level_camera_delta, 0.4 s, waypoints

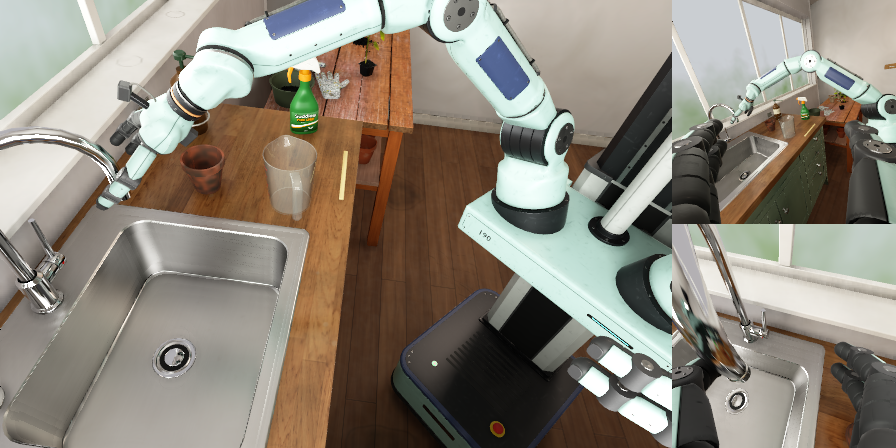R -345 483 558, -73 68 -10, -14 0 99, 131, tips 0 -77 176, 15 76 178, -15 76 178. L 317 316 187, -54 7 84, 84 13 53, 152, tips 0 92 177, 15 -91 178, -15 -91 178. Camera 1615, 6 73 68, 100 -8 0

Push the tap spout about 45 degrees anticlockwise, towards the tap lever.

R484500530500505500501t500500500i500500500m500500500 L500500500
